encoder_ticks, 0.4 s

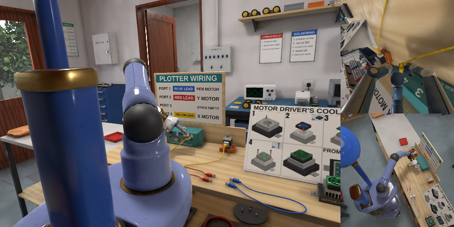R joints -42 61 -13 77 -41 65 2, 585 132 84, 26 -72 -64, 60 64 -48, 12, tips 0 -3 140, 9 17 144, 18 -10 95. Torso joints 580. Base. Camera -386 -362 485, 83 51 -24, 51 -86 -6
1566,2738,1898,2927,1579,2786,2066,12,0,-3,140,9,17,144,18,-10,95,580,0,0,2048

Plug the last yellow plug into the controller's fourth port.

1473,2839,1837,2925,1437,2868,1998,0,0,8,132,-2,-3,134,18,-10,95,580,0,0,2048
